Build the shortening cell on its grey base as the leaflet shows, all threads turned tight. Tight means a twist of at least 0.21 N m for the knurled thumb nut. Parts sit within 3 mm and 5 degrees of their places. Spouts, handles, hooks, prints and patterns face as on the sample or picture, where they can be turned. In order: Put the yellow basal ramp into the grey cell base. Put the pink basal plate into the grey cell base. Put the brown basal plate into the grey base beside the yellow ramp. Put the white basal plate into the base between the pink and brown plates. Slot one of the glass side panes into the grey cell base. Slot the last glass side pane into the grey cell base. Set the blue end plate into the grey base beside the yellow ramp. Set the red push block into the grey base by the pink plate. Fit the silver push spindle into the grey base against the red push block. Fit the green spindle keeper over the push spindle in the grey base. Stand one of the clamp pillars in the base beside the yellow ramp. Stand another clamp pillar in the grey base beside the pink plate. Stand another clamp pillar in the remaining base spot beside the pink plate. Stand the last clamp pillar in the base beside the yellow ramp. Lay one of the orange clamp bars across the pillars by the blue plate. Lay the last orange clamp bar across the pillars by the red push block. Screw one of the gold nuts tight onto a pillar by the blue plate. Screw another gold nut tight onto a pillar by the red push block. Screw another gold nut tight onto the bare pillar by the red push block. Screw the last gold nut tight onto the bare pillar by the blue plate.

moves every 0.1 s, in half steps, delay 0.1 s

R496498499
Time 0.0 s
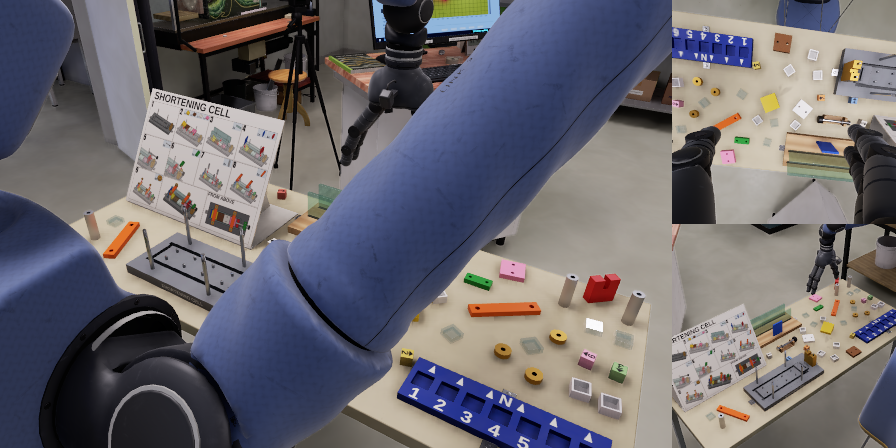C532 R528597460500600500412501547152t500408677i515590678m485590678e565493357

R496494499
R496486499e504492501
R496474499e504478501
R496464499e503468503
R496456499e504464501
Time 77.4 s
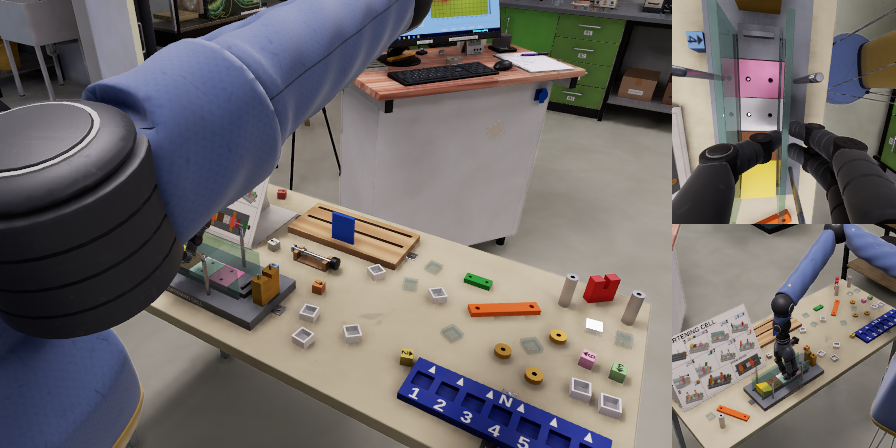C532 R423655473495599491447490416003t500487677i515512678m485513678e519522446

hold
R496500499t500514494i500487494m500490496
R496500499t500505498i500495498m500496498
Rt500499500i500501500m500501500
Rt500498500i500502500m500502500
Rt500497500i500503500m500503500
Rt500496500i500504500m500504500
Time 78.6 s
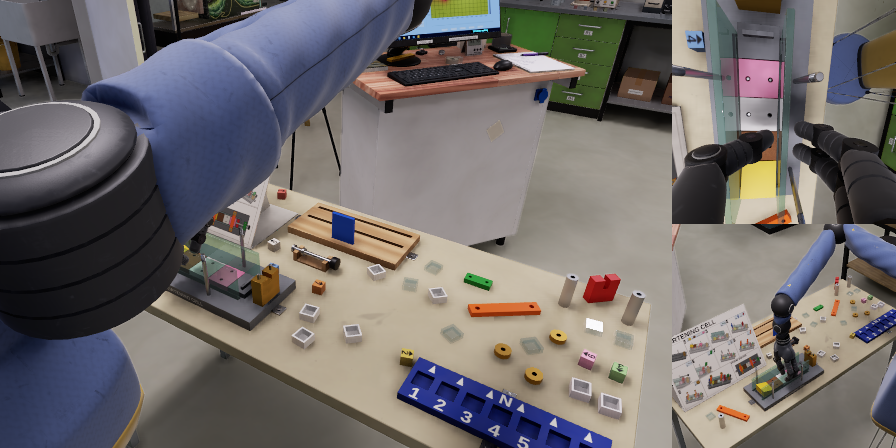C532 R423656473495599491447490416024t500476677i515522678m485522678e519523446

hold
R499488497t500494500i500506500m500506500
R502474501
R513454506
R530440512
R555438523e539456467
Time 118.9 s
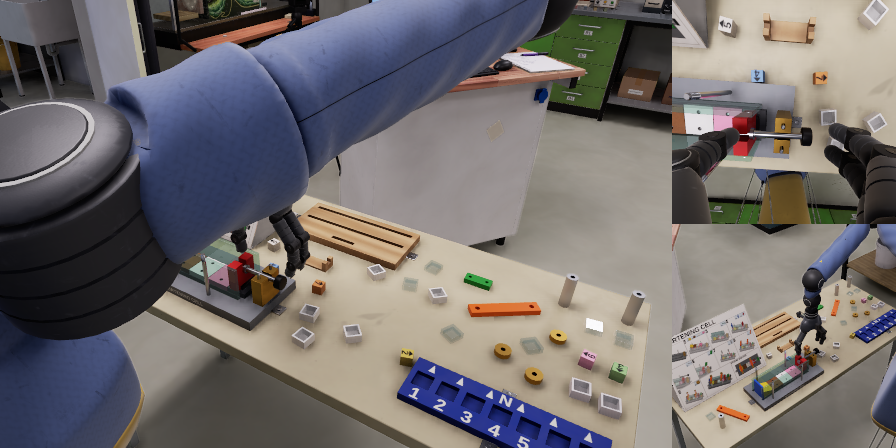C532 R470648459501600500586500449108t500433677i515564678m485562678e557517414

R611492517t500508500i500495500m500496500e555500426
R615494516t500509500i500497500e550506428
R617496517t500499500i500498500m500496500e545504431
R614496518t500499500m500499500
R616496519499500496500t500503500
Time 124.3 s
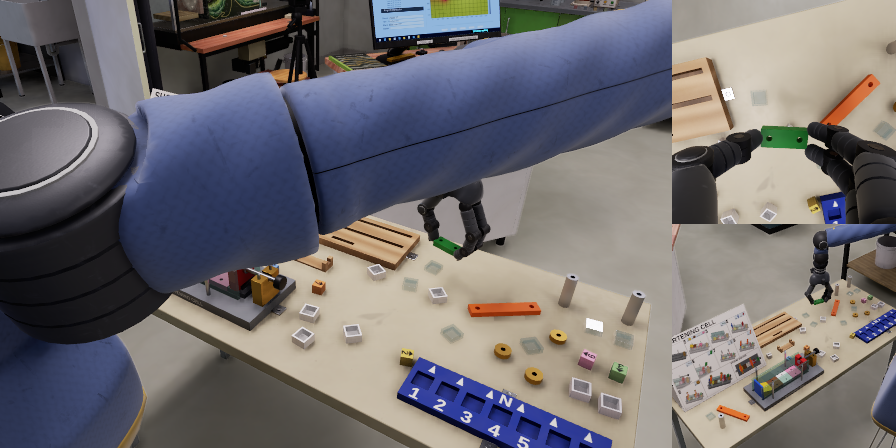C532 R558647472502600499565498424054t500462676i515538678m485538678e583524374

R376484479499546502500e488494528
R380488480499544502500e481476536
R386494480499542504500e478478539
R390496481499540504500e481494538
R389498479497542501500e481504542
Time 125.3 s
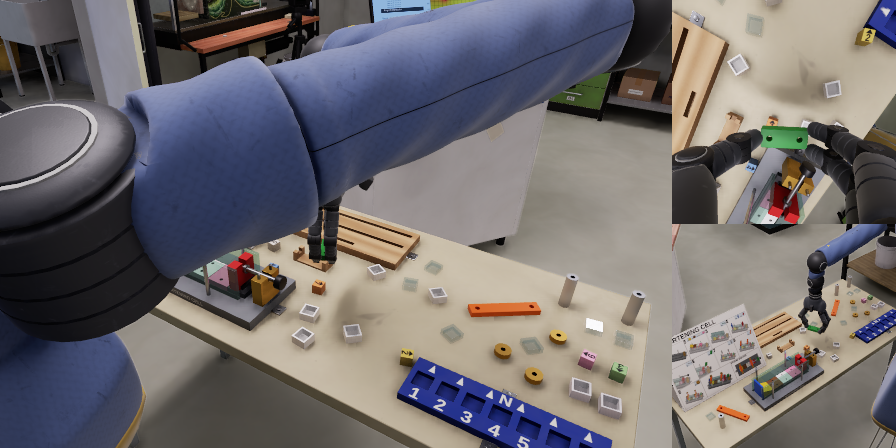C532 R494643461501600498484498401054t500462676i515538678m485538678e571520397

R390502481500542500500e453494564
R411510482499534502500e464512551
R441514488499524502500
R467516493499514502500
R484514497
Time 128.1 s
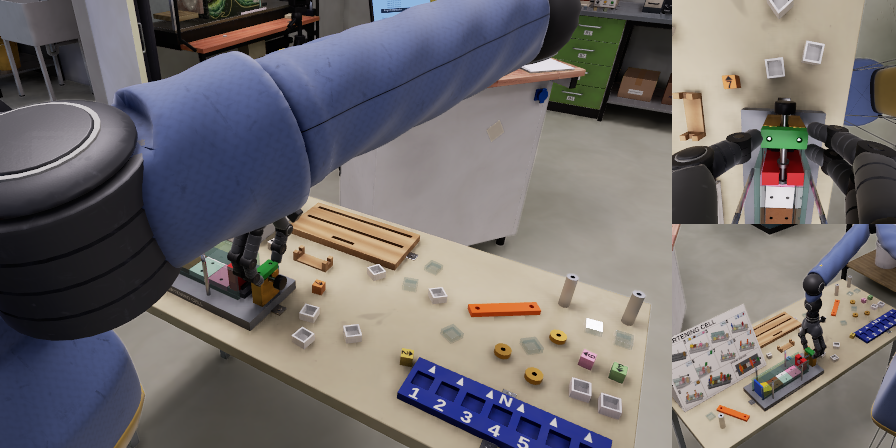C532 R466653456498600499447498415054t500462676i515538678m485538678e557524416

Rt500498500i500502500m500502500
Rt500497500i500503500m500504500
R496498499t500496500i500504500m500504500
Rt500493500i500506500m500506500
hold
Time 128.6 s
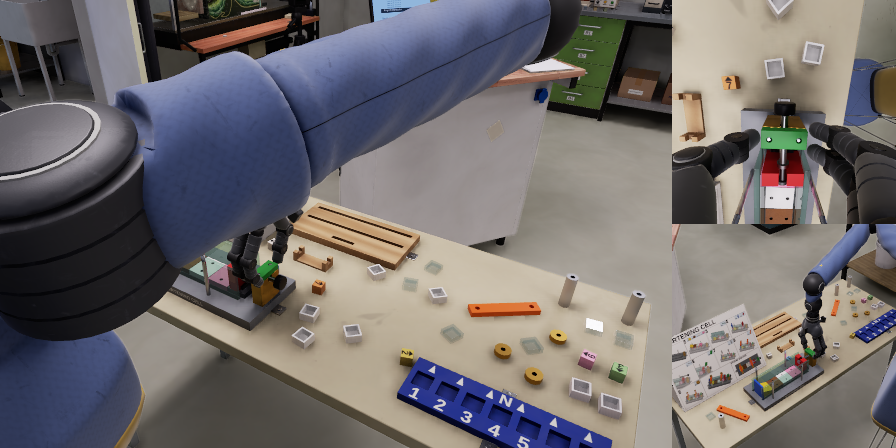C532 R467653456499600499447498415061t500458676i515541678m485542678e557524416

Ri500504500
hold
R498496499
R498490499
R498482499
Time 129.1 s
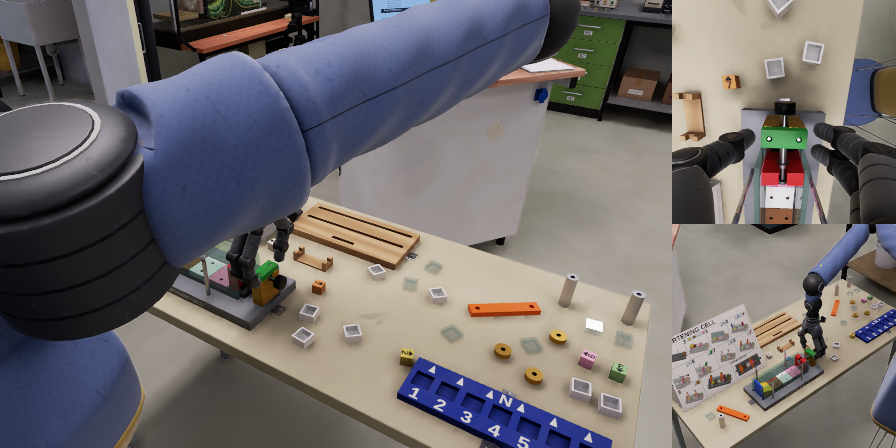C532 R466653456499600499447498415071t500452676i515546678m485546678e557524416

R497476497
R497474497e503482492
R498482499
hold
hold
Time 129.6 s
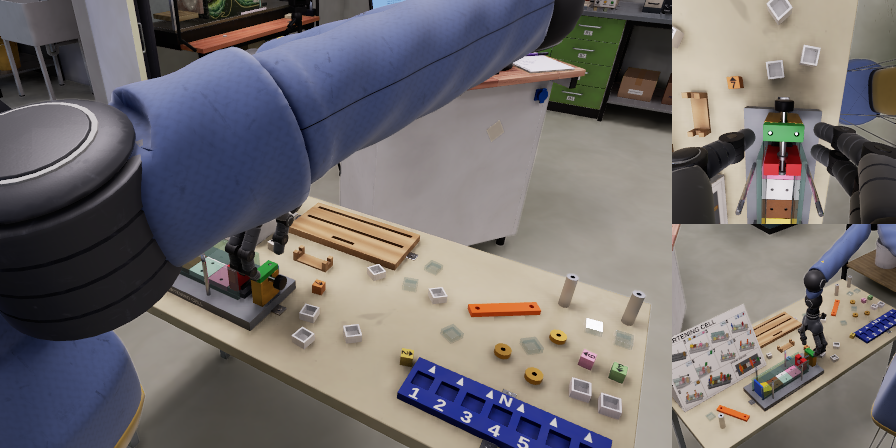C532 R466648456499600499447498415071t500452676i515546678m485546678e557520415

R496488499t500504500i500496500m500496500
R491478501500498500500t500512500i500488500m500488500
R478470509500494500500i500488500
R459468520501490498500t500503500i500497500m500497500
R431470534501486498500t500502500i500498500m500498500
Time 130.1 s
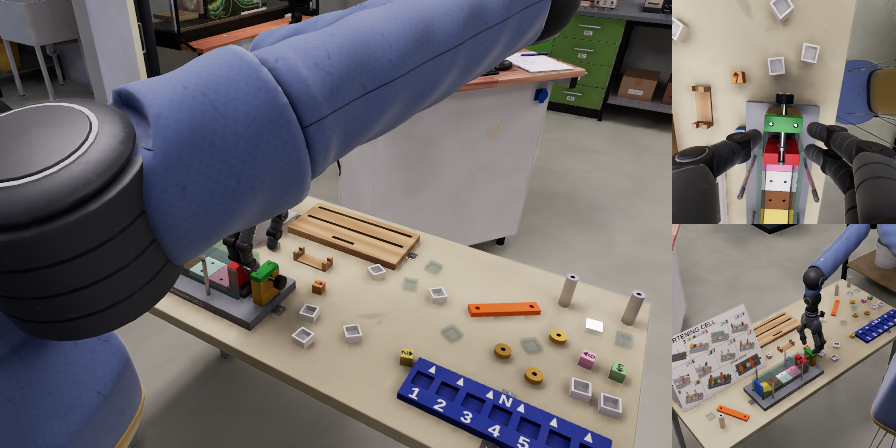C532 R464644458498600499450498413051t500462676i515537678m485536678e556518416

R408478547498480499500t500503500i500497500m500497500e428486568
R394484557498476499500t500509499i500493499m500493499e410484577
R384486560500474500500t500502500i500498500m500498500e399488578
R382490561500472500500e396496574
R382492561500472500500e394500569
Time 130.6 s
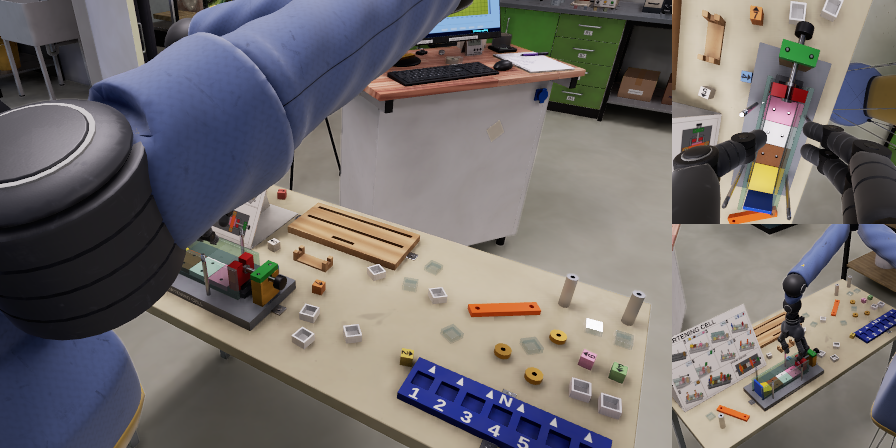C532 R437639473500600498469498405043t500467676i515533678m485533678e533513435

R387494559502474501500e397502560
R393496554502476501500e402502551
R398496552502478501500e402502545
R402498551502478501500e404506539
R400498552500476500500e401508536
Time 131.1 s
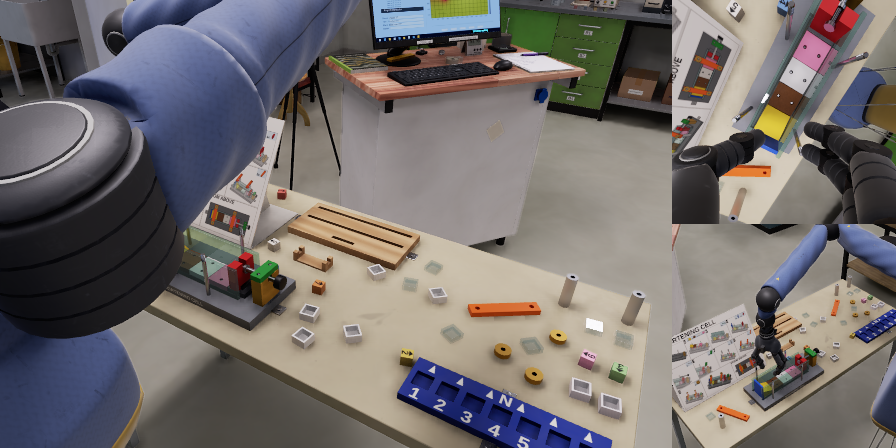C532 R410638487500600497491497400046t500465676i515534678m485534678e503512452

R395500555500476500500e389506534
R390500557502476501500e382506529
R382502561502474501500e373506524
R381506563502472501500
R384508562502472501500
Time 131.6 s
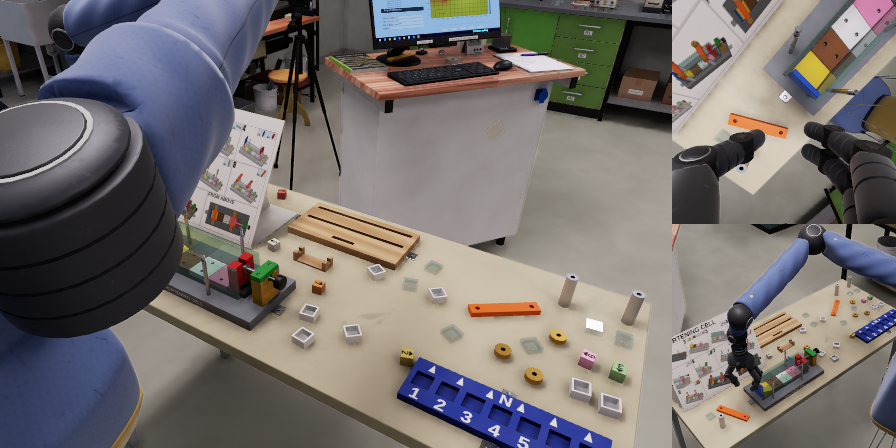C532 R377639505501600496517495402046t500465676i515534678m485534678e470513460

R394512557502476501500
R405516550503478499500
R428524537504484499500
R454526524504490501500
R479524512504494501500
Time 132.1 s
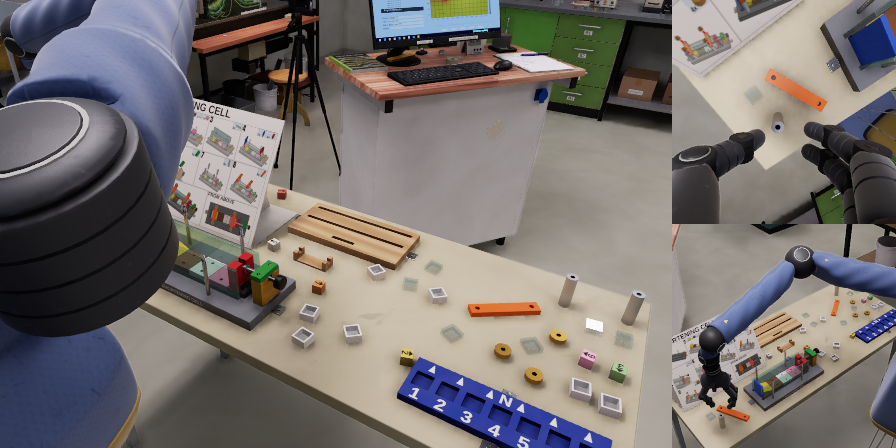C532 R351645518503600496536495407046t500465676i515534678m485534678e435519461

R494516504e492528504
R503508499502500501500
hold
hold
hold
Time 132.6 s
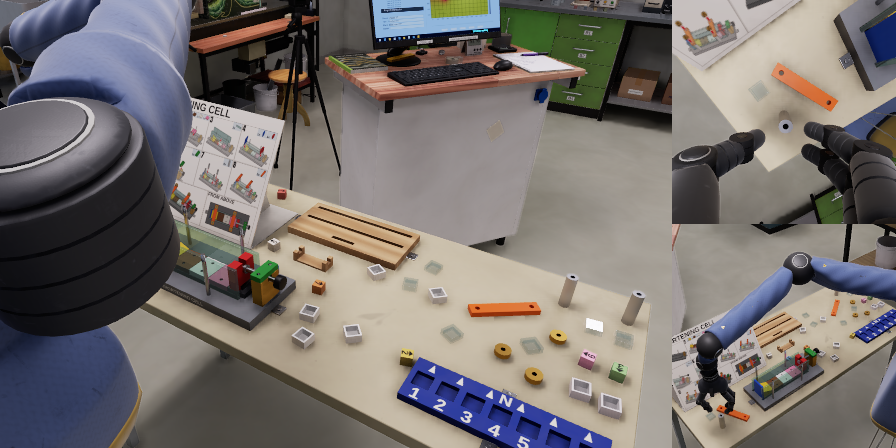C532 R350648519502600497538496408046t500465676i515534678m485534678e431524462

R501496498
hold
R503496499
hold
hold
hold
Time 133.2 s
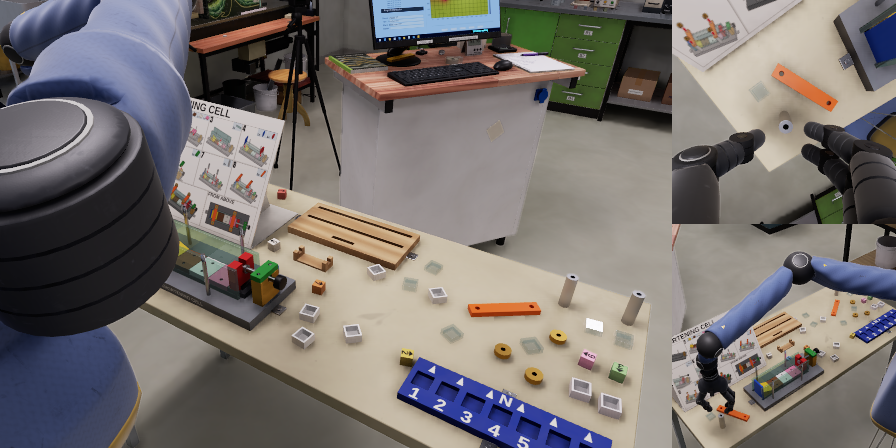C532 R350648520502600497538496408046t500465676i515534678m485534678e432523462

R501516496t500508500i500492500m500492500
R503534497500498500500t500512500i500488500m500488500
R503542497t500512500i500488500m500488500
R501538498t500512500i500488500m500488500
R499534496t500502499i500498499m500498499
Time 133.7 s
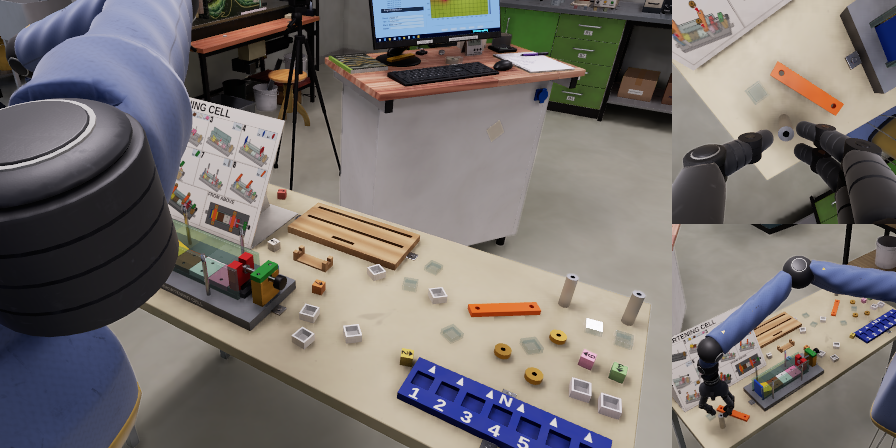C532 R350656520502600497539496408024t500477676i515523678m485523678e431527462

R501524498t500506498i500495498m500495498
R503512499t500501500i500499500m500499500
Rt500505499i500496499m500496499
Rt500508498i500494499m500494499
Rt500510496i500492497m500492497
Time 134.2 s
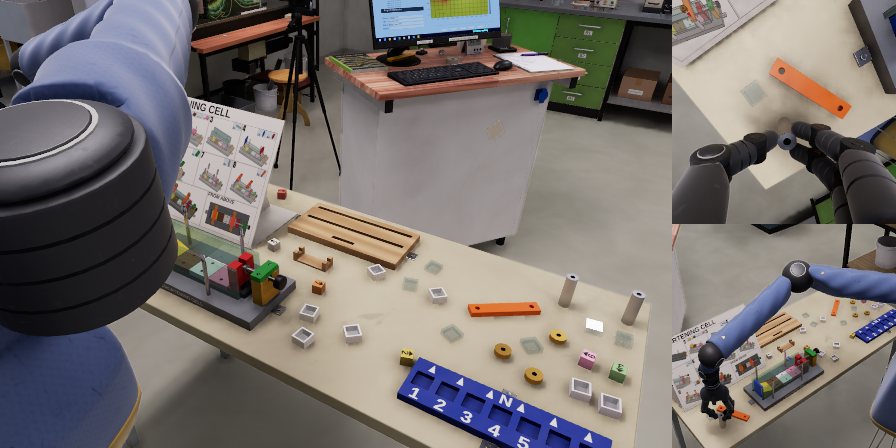C532 R350661519502600497539496408013t500482676i515518677m485518677e431532462

Rm500493498
Ri500492498m500493498
R501494498t500508497
R501486498
R501474496
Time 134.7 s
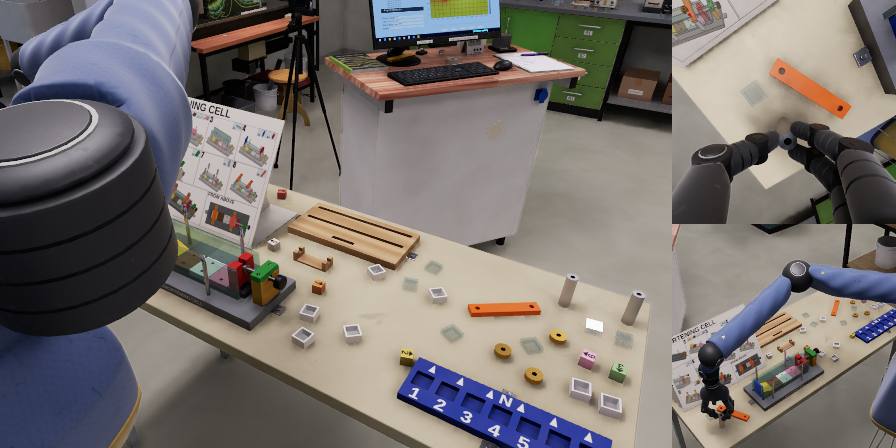C532 R350660520502600497539496408010t500484675i515517677m485516677e431532462

R503450497
R506428496500496500500
R515406493500492500500
R527396490500486500500
R549396487500478500500
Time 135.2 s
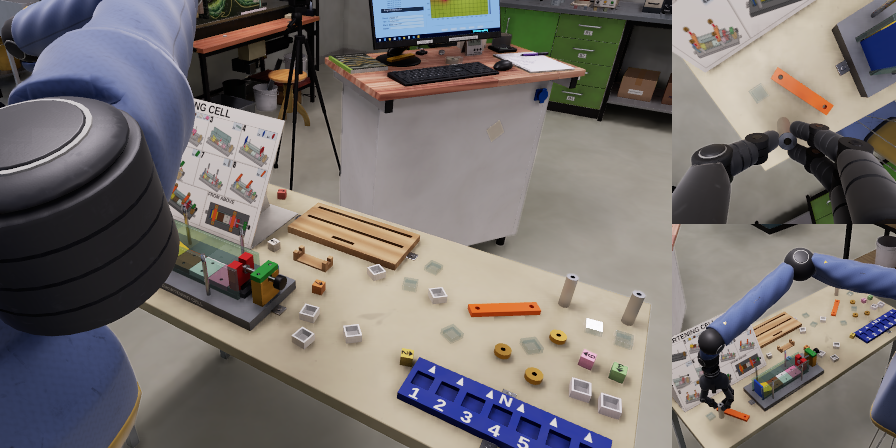C532 R353642519502600497543497410010t500484675i515516678m485516677e435521462

R565406482498470499500e562420485
R581424479497462501500e572422482
R591444476498458499500e580436481
R591464476498458499500e578452482
R582480477498460499500
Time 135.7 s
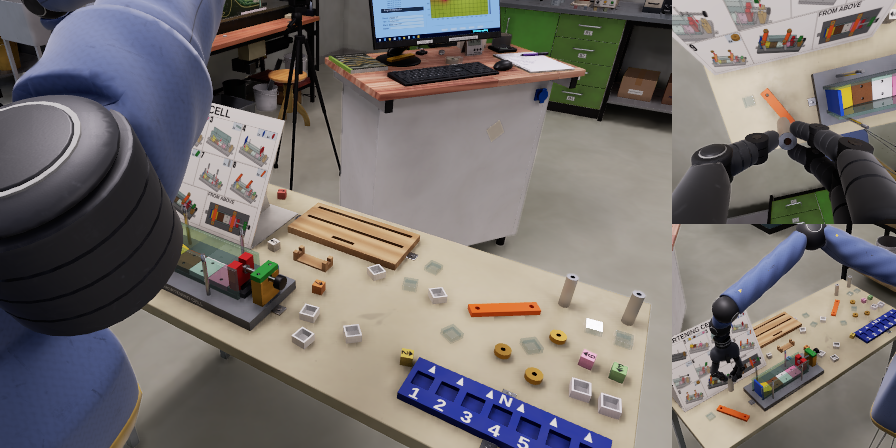C532 R373622514503600499570497429010t500484675i515516678m485516677e454499457

R579492480498462499500
R579498480498462499500
R586500477498458499500
R593500475498454499500
R594504477500456500500
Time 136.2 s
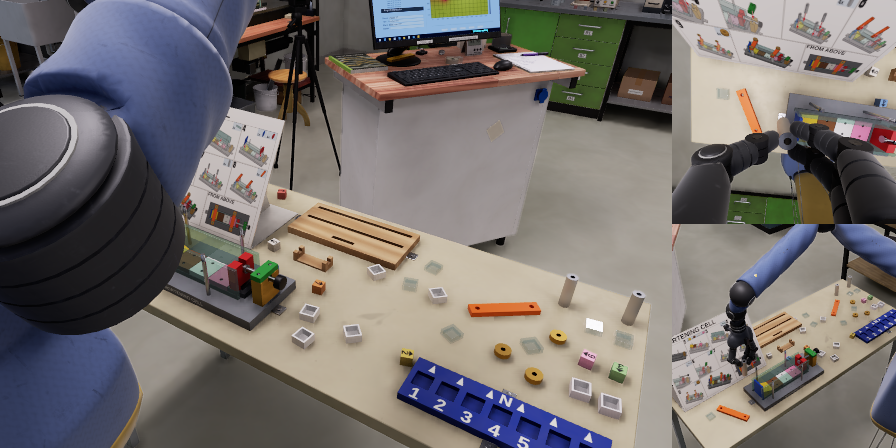C532 R396621509504600499592496461010t500484675i515516678m485516677e474490452

R581508479500462500500
R558514484499472497500
R533516490499482497500e516498495
R512514496e506506502
R501510498500498500500e501508504
